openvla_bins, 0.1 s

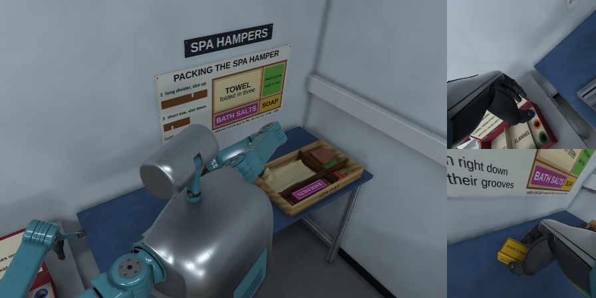R -90 110 1648, -40 61 68, 41 -54 73, 28, tips 15 17 124, 15 75 125, 6 44 63. L -497 310 1014, -1 80 60, 56 50 -66, 30, tips 15 -24 124, 21 -69 125, 4 -69 125. Base. Camera 1200, 2 -80 -60

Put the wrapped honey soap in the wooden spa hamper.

128 128 128 128 128 128 34 128 128 128 128 128 128 128 128 128 128 128 128 128 128 128 81 128 128 128 128 128 128 128 128 128 124 113 124
